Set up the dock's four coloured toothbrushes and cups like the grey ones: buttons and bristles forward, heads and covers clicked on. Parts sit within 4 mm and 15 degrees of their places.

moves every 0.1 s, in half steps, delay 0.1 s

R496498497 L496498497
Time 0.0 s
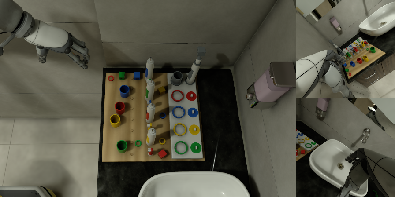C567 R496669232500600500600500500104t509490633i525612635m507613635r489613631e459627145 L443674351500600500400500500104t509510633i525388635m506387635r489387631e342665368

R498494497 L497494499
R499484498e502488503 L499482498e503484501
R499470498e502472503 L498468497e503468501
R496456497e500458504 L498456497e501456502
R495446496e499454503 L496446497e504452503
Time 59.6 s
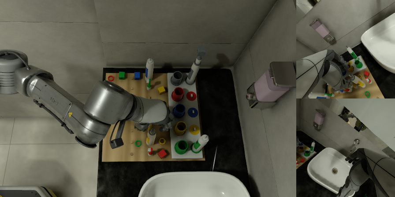C567 R496636232500600500600500500104t509490633i525612635m507613635r489613631e459595145 L509687307500600500402500481034t514474634i525424635m507424635r489457571e408667338

hold
L496512497
L496530497
L496548497
L499554498
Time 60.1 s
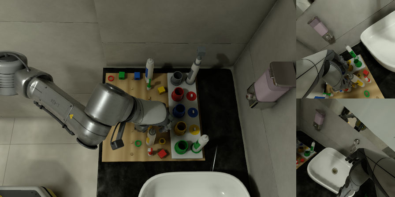C567 R496636232500600500600500500104t509490633i525612635m507613635r489613631e459595145 L509691307500600500402500481034t514474634i525424635m507424635r489457571e407668338

L499552498
L496544497
L496532497
L498518497
hold
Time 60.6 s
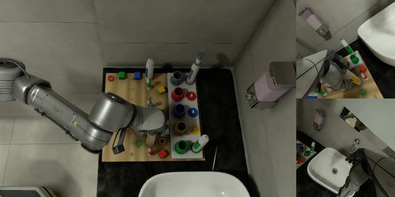C567 R496636232500600500600500500104t509490633i525612635m507613635r489613631e459595145 L509703307500600500402500481034t514474634i525424635m507424635r489457571e404673335

hold
hold
Lt500497500i500503500m500504500
L497498499t501495500i500505500m500505500
Lm500505500
Lt501496500i500505500m500505500
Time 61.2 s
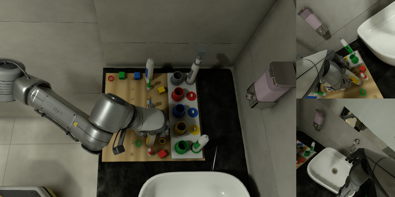C567 R496636232500600500600500500104t509490633i525612635m507613635r489613631e459595145 L509704307500600500402500481027t515471634i525427635m507428635r489457571e404674335

Lt501496500i500505500m500505500
Li500505500m500506500
Lt500499500i500501500m500501500
Lt501491498i500503499m500504498r500500499
Lt502482494i499507497m499507496r500500497
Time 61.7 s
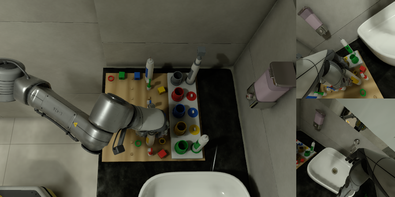C567 R496636232500600500600500500104t509490633i525612635m507613635r489613631e459595145 L509704307500600500402500481022t515469635i525431636m507432636r489457571e404674335

Lt502477492i499510496m499510495
L498494497t502479493r500500497
L496486497t502479493i498512497m500511496r500500497
L496480497t502479493r500500497
L497478499t502479493r500500497
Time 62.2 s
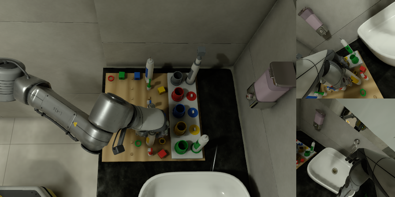C567 R496636232500600500600500500104t509490633i525612635m507613635r489613631e459595145 L509703307500600500402500481018t516467634i526431635m507433635r489457566e404674335

L501472497t502479493r500499497
L504462500t502479493r500499497e519480505
L517452502t502479493r500499497e530472504
L534446508t502479493r500499498
L556444514t502479493
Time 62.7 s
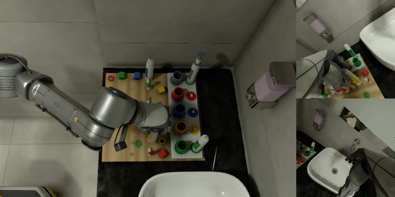C567 R496636232500600500600500500104t509490633i525612635m507613635r489613631e459594145 L511694307500600500402500481018t516467634i526432636m507433635r489455562e407670337

L575450520t502479493r500498499
L585458521t502479493
L586466523t502479493
L583480522t502479493i498512496
L582500520t502479493
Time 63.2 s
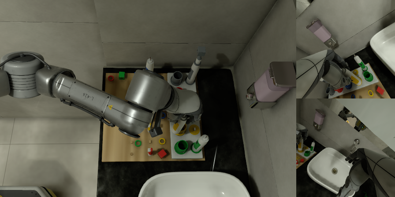C567 R497636232500600500600500500104t509490633i525612635m507613635r489613631e459594145 L532684313499600499402499481018t516467634i526432636m507433635r489453560e423659332

L573522516t502479493
L557538512t502479493
L533544506t502479493
L513542502t502479493
L500530500t502479493
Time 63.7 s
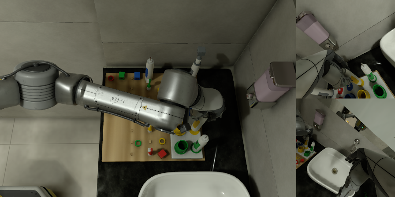C567 R497636232500600500600500500104t509490633i525612635m507613635r489613631e459594145 L547692317499600499402499481018t516467634i526432635m507433635r489453560e435654322

L495514498t502479493
Lt502479493
Lt501479493
Lt501479493
Lt501479493
Lt501479493
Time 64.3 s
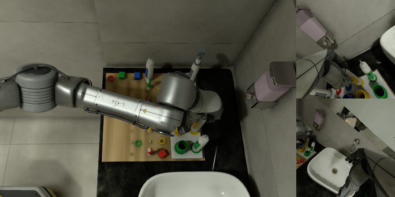C567 R497636232500600500600500500104t509490633i525612635m507613635r489613631e459594145 L547695317500600500402500481018t516467634i526432635m507433635r489453560e434655322

Lt501479493
L497498499501500497500t501479493
L497498499500500496500t501479493
L497500499t501479493
L498502497t501479493
L498508497t501479493
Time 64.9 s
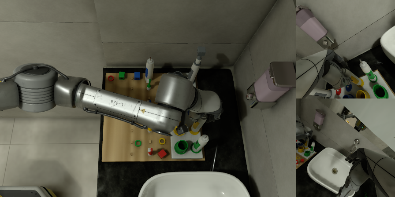C567 R496636232500600500600500500104t509490633i525612635m507613635r489613631e459594145 L547696317502600500402502481018t516467634i526432635m507433635r489453560e433656322

L498512497t501479493
L497514499t501479493
L496510497t501479493
Lt501479493
Lt501479493
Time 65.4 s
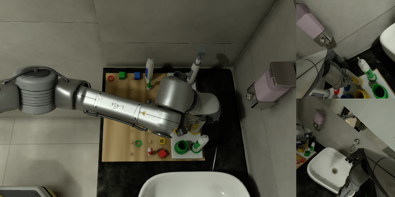C567 R497636232500600500600500500104t509490633i525612635m507613635r489613631e459594145 L548700317502600500402502481018t516467634i526432635m507433635r489453560e433657321

L497496499t501479493
Lt501479493
Lt500489497i499506498m500505498
L496496497t500501500i500501500m500501500
Li500499500m500499500
hold
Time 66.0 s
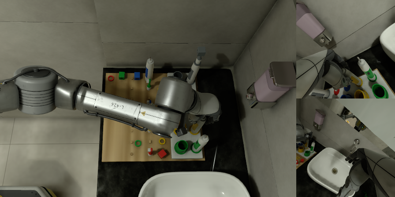C567 R496636232500600500600500500104t509490633i525612635m507613635r489613631e459594145 L548700317502600500402502481021t515469634i526431636m507433636r489453560e433658321

Lt500499500i500499500m500499500
Lt500501500i500499500m500499500
Lt499504500i500495500m500495500
Lt499507499i500493499m500491499r500502505
Lt499505500i500495500m500493500r500503507
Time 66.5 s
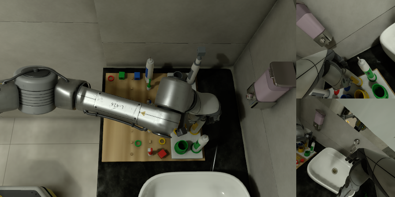C567 R496636232500600500600500500104t509490633i525612635m507613635r489613631e459594145 L547700317502600500402502481027t515471634i526427636m507428636r489453561e433658321

Lt500502500m500497500r500503507
Lr500501506
hold
L496486497
L496468497r500500501
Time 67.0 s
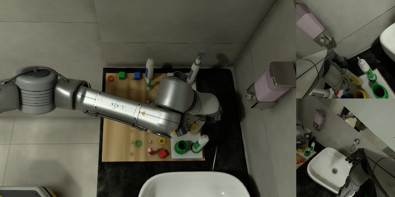C567 R496636232500600500600500500104t509490633i525612635m507613635r489613631e459594145 L547699317502600500402502481035t514475634i526424636m507424635r489456570e433658321

L496452497
L496444497
L497448504
L497462515501500502500
L490476526
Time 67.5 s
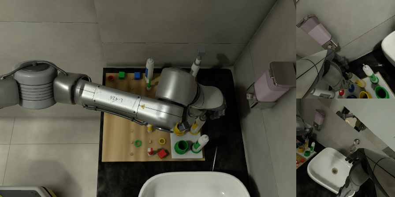C567 R496636232500600500600500500104t509490633i525612635m507613635r489613631e459594145 L547688318502600500402502481035t514475634i526424636m507424635r489457571e434654323

L478482531504500503500e492486523
L460478527505500502500
L438472521507500501500
L421470514508500502500
L408470508509500504500
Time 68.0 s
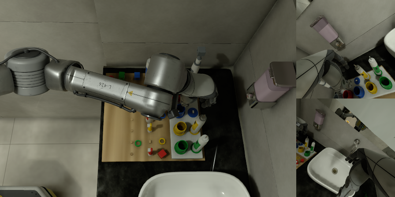C567 R497636232500600500600500500104t509490633i525612635m507613635r489613631e459594145 L538683325501600504402502481035t514475634i526424636m507424635r489457571e428653331

L408478503507500505500
L413494500506500503500
L422512500506500503500
L429528501506500503500
L442532498505500504500
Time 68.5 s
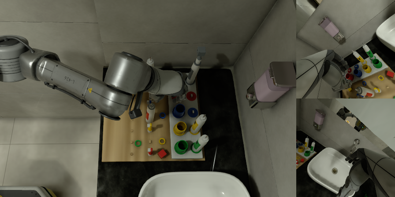C567 R496636232500600500600500500104t509490633i525612635m507613635r489613631e459594145 L517681327499599511402502481035t514475634i526424636m507424635r489457571e413657343

L452528497505500504500
L469518497
hold
hold
hold
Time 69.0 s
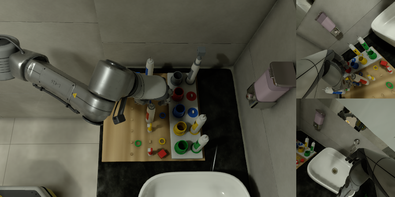C567 R496636232500600500600500500104t509490633i525612635m507613635r489613631e459594145 L508687327498599514402500481035t514475634i526424636m507424635r489457571e404661346

hold
L497512499
L497530499
L497548499
L499554498e492518491
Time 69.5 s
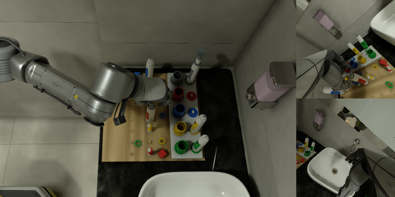C567 R496636232500600500600500500104t509490633i525612635m507613635r489613631e459594145 L508691327497599514402500481035t514475634i526424636m507424635r489457571e404662345

L498552497
L496544497
L496530497
L496518497
hold
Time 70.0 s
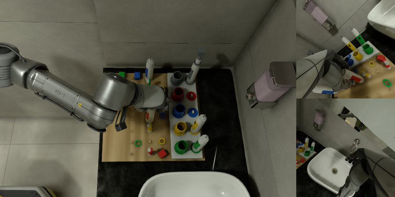C567 R496636232500600500600500500104t509490633i525612635m507613635r489613631e459594145 L508703327497599514402500481035t514475634i526424636m507424635r489457571e401667343

hold
hold
Lt500497500i500504500m500504500
Lt501496500i500506500m500505500
Lt501496500i500506500m500505500
Lt501496500i500506500m500506500
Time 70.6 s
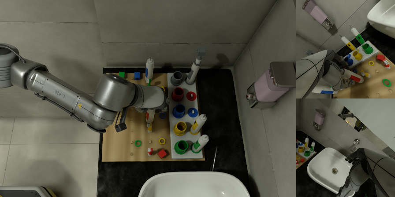C567 R496636232500600500600500500104t509490633i525612635m507613635r489613631e459594145 L508704327497599514402500481028t515472634i526428636m507428636r489457571e401667343

Li500506500m500505500
Lt500497501i500506500m500506500
Lt500501500i499502499m500501499
Lt501491498i499505498m499503498r500500499
Lt502482494i498508497m499507497r500500497
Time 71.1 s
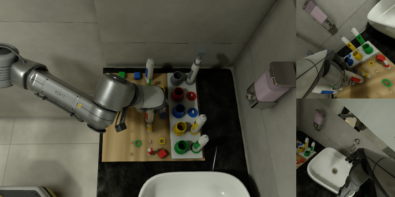C567 R496636232500600500600500500104t509490633i525612635m507613635r489613631e459594145 L508703327497599514402500481022t515471635i526433636m507433635r489457571e401667343

Lt502476492i498511496m499510496
L499494498t502478492r500500497
L499488498t502478493i498513496m500510496r500500497
L497480499t502479493r500500497
L496476497t501479493r500500497
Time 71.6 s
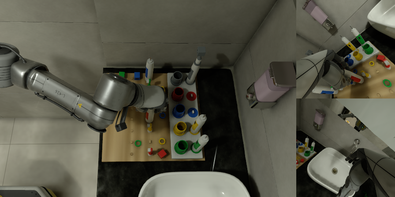C567 R496636232500600500600500500104t509490633i525612635m507613635r489613631e459594145 L509703327497599514402500481018t516468634i526433635m506434635r489456566e401667343

L500470500t501478493r500499497
L505458502t501478493r500499497
L521450509t501478493r500499497
L541446520t501478493r500499498
L561448530t501478493
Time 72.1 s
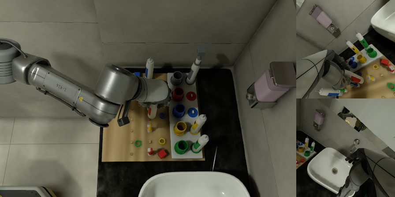C567 R496636232500600500600500500104t509490633i525612635m507613635r489613631e459594145 L512694328497599514402500481018t516468634i526433636m507434635r489455562e404663344

L577452539t501478493r500498499
L583460545t501478493
L577466548t501478493
L575480548t501478493
L575498548t501478493
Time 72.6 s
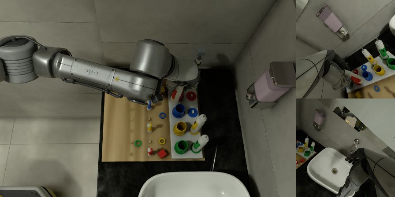C567 R497636232500600500600500500104t509490633i525612635m507613635r489613631e459594145 L532684340496599513402499481018t516468634i526433636m507434635r489453560e420653340

L569520542t501478493
L556536531t501478493
L537544516t501478493
L515542506t501478493
L500530500t501478493
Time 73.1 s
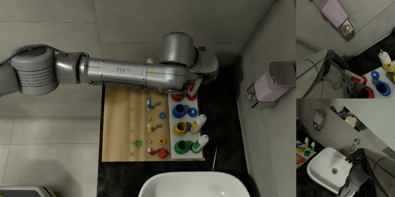C567 R497636232500600500600500500104t509490633i525612635m507613635r489613631e459594145 L547692349496599513402499481018t516468634i526433636m507434635r489453560e434646329

L495514498t501478493
Lt501478493
Lt501478493
Lt501478493
Lt501478493
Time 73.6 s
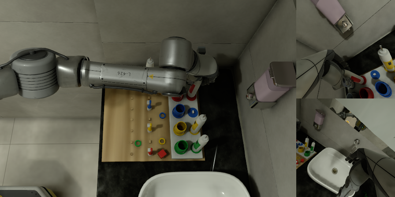C567 R496636232500600500600500500104t509490633i525612635m507613635r489613631e459594145 L547695349497599514402500481018t516468634i526433636m507434635r489453560e435647327

Lt500478493
L498496497t500478493
L501498497499498498500t500478493m500509496
Lt500478493
L498500497t500478493
L496504497t500478493
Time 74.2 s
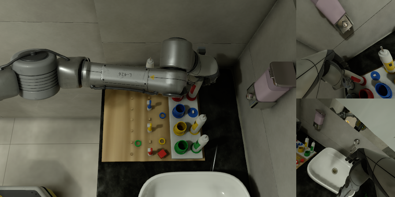C567 R496636232500600500600500500104t509490633i525612635m507613635r489613631e459594145 L547696349498599513402500480018t516468634i526433636m507434635r489453560e435647326

L496508497t500478493
L495510498t500478493
L496512497t500478493
L496510497t500478493
Lt500478493
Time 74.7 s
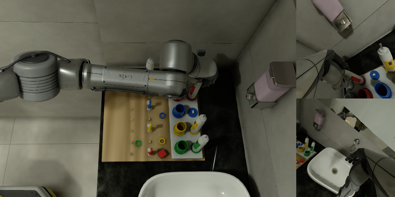C567 R496636232500600500600500500104t509490633i525612635m507613635r489613631e459594145 L547699349498599513402500480018t516468634i526433636m507434635r489453560e435648326

Lt500478493
L495496496t500478493
Lt500478493
Lt500478493
Lt500478493
L495496496t500478493
Lt500478493
Lt500478493m499509497
Lt500478493
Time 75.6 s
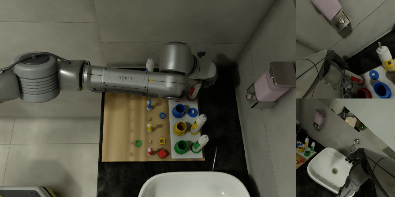C567 R496636232500600500600500500104t509490633i525612635m507613635r489613631e459594145 L547700349498599513402501480018t516468634i526433636m507434635r489453560e435649325

Lt500478493
Lt500483495i498510497m500507497
Lt500494499i499503499m500502499
Lt500501500i500499500m500499500
hold
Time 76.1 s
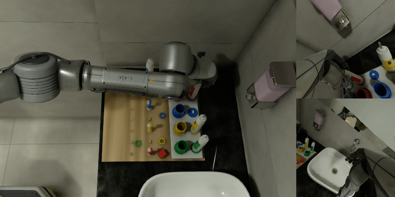C567 R496636232500600500600500500104t509490633i525612635m507613635r489613631e459594145 L547700349498599513402501480020t515469634i526433636m507433635r489453560e435649325

Li500499500m500499500
Lt500501500i500499500m500499500
Lt500502500i500497500m500497500
Lt499507500i500492500m500491500r500501503
Lt499506500r500501506
Lt499503500i499495500m500495500r500501506
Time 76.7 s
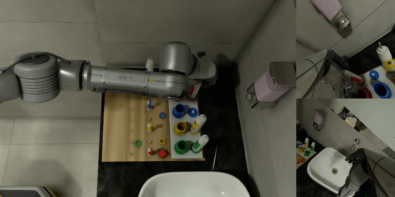C567 R496636232500600500600500500104t509490633i525612635m507613635r489613631e459594145 L547700349498599513402501480028t515472634i526428636m507429636r489453561e435649325

Lt500499500r500501506
Li499500499r500502505
L496492497t500499500r500502504
L496474497
L496454497
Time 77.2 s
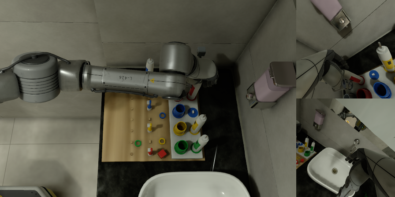C567 R496636232500600500600500500104t509490633i525612635m507613635r489613631e459594145 L547699349498599513402500480035t514475634i525424635m507423636r489456570e435649325

L495434496
L489426497
L474424490e487480530
L454432487
L438450487
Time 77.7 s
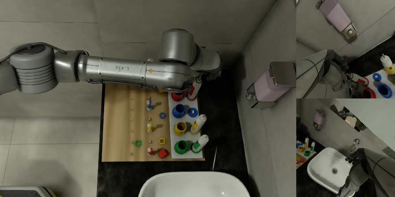C567 R497636231500600500600500500104t509490633i525612635m507613635r489613631e459594145 L545684348498599513402501480035t514475634i525424635m507423636r489457571e433645331

L427468493
L420490508
L417506528
L415522550
L418532562
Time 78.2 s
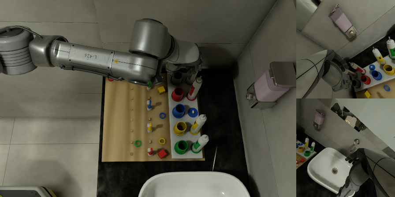C567 R496636232500600500600500500104t509490633i525612635m507613635r489613631e459594145 L528678349499599514402501480035t514475634i525424635m507423636r489457571e417649345

L421536567499500503500
L430530564
L446522551
L465514536
L480508518
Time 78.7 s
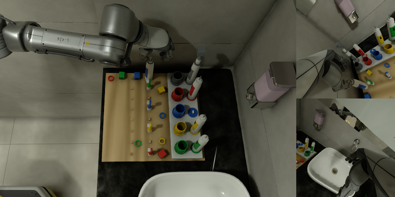C567 R496636232500600500600500500104t509490633i525612635m507613635r489613631e459595145 L510686365498599513402501480035t514475634i525424635m507423636r489457571e399651355

hold
hold
hold
hold
hold
L497496499
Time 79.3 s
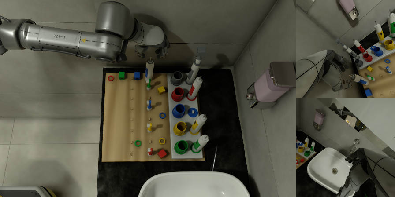C567 R496636232500600500600500500104t509490633i525612635m507613635r489613631e459595145 L508687367497599513402500480035t514475634i525424635m507423636r489457571e396651356

hold
L499498498
hold
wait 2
L497512499
L497530499
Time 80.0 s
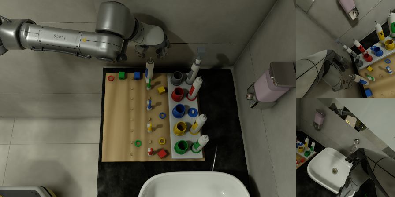C567 R496636232500600500600500500104t509490633i525612635m507613635r489613631e459595145 L508687368497599513402500480035t514475634i525424635m507423636r489457571e396651356

L496548497
L498552497
L499552498
L497544499
L496530497
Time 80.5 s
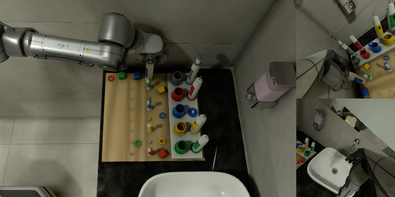C567 R496636232500600500600500500104t509490633i525612635m507613635r489613631e459595145 L508699368497599513402500480035t514475634i525424635m507423636r489457571e396656353

L496516497
L496504497
hold
hold
hold
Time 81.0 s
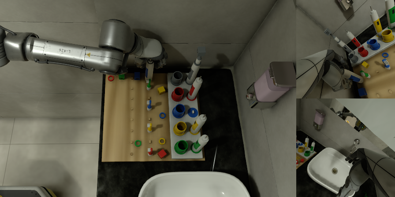C567 R496636232500600500600500500104t509490633i525612635m507613635r489613631e459595145 L508704368497599513402500480035t514475634i525424635m507423636r489457571e395658352

Lt500497500i500502500m500504499
Lt501496500i500503500m500506499
Lt501496500i500503500m500505500
Lt501496500i500503500m500504500
Lt501496500i500503500m500504500
L499498498i500503500m500505500
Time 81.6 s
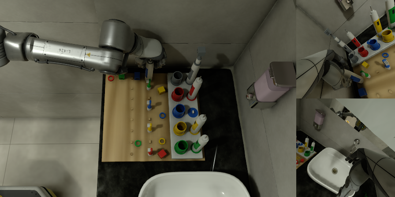C567 R496636232500600500600500500104t509490633i525612635m507613635r489613631e459595145 L508704368497599513402500480025t515470634i525427635m507430635r489457571e395658352

Lt501497500i500503500m500500501
Lt500501500i500504500m500499500
L496498497
Lt500495499i500501500m500504499
Lt501485497i499503499m500508498r500499498
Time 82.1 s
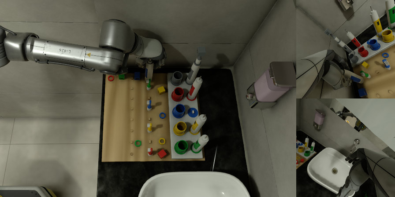C567 R496636232500600500600500500104t509490633i525612635m507613635r489613631e459595145 L508704368497599513402500480023t515470634i525431635m507430635r489457571e396658352

Lt501485496r500500497
L496494497t501485496i499506498m499508497r500500497
L498486497t501485496i499507498r500500497
L499478498t501486496m499509496r500500497
L499474498t501486496r500500497
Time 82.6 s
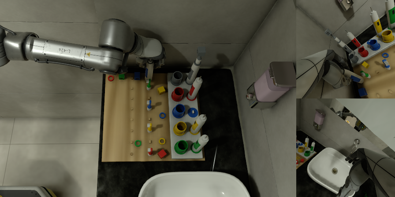C567 R496636232500600500600500500104t509490633i525612635m507613635r489613631e459595145 L508703368497599513402500480019t516467634i525430635m506432636r489456567e395658352

L501466493t501486496r500500497
L510454485t501483495i499508498r500499497
L527446471t501481494i499509497m500510496r500499497e538476495
L547444453t501479493i499510497m500511496
L563446437t501479493r500499498
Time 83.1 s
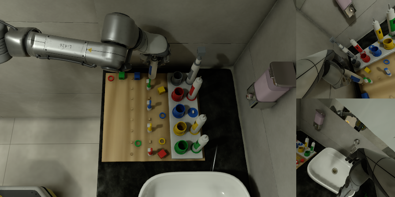C567 R496636232500600500600500500104t509490633i525612635m507613635r489613631e459594145 L512693364497599513402500480019t516466634i525431635m506432635r489455562e399654353

L574454427t501479492m500511495
L577462425t501479493r499499499
L577474425t501479493r499499499
L575490426t501479493
L575508426t501479493
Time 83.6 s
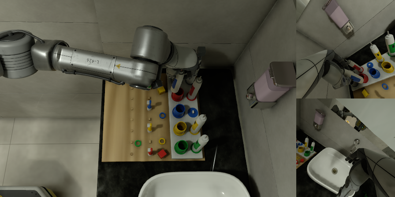C567 R497636232500600500600500500104t509490633i525612635m507613635r489613631e459594145 L532684346497599513402500480018t516466634i526431635m507433635r489454560e419651342

L569522434t501479493
L557532443t501479493
L538538461t501479493
L516542480t501479493
L502532495t501479493
